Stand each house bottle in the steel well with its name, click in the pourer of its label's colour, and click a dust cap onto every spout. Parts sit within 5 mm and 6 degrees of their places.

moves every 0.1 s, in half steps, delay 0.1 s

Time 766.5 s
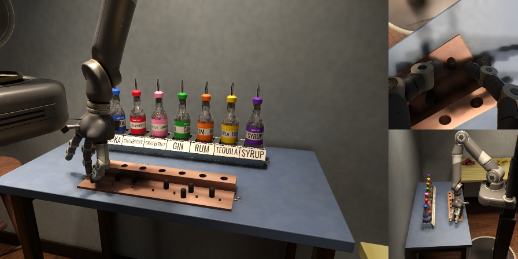C519 R429594426483598495435492575029t500473676i530613666m500525678r470613667e471434409

Ri500509493
Ri500506495
Rr500505495
hold
Ri500501499
R500504500r500506495
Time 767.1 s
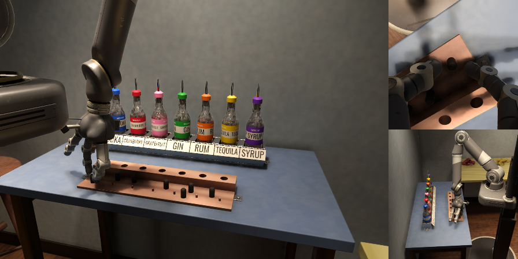C519 R429594426483598495435492575030t500472676i530624657m500525678r470616665e471434409

R499512498
R499514498
Rr500505496
Rr500505496
Rr500505496
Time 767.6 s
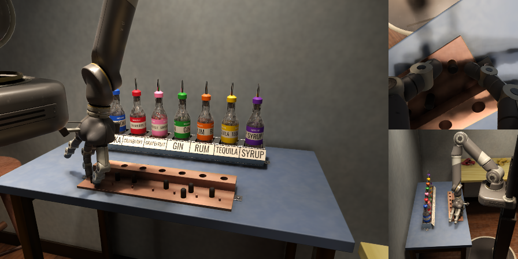C519 R429596425483598495435492575030t500472676i530624657m500525678r470620662e470435411

Rr500504496
Rt500506500m500495500
hold
hold
Rt500506500m500495500
